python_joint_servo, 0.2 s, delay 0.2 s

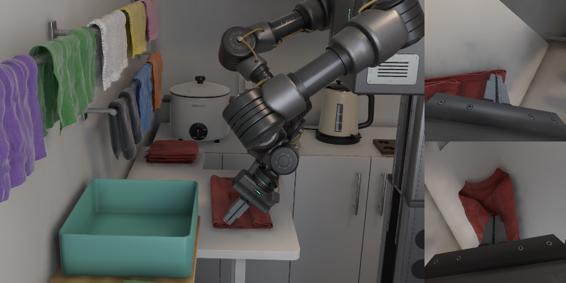R joints 74 -20 -145 114 -82 -55 152, 357 -69 31, 54 2 -84, -84 -2 -54, 2. L joints 60 20 -118 114 -78 -80 104, 419 181 24, 64 3 -77, 77 1 64, 2. Torso joints 904. Base. Camera 455 1519 645, 1 -95 -30, -100 -1 1
right.servo_j([1.288, -0.342, -2.531, 1.995, -1.435, -0.957, 2.650])
right.gripper.move(0.002)
left.servo_j([1.050, 0.355, -2.054, 1.984, -1.357, -1.399, 1.818])
left.gripper.move(0.002)
torso.move(0.904)
base.move(0.000, 0.000, 0.000)

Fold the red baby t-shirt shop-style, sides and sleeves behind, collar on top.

right.servo_j([1.282, -0.355, -2.535, 2.002, -1.458, -0.954, 2.683])
right.gripper.move(0.000)
left.servo_j([0.966, 0.390, -1.933, 1.987, -1.451, -1.442, 1.793])
left.gripper.move(0.000)
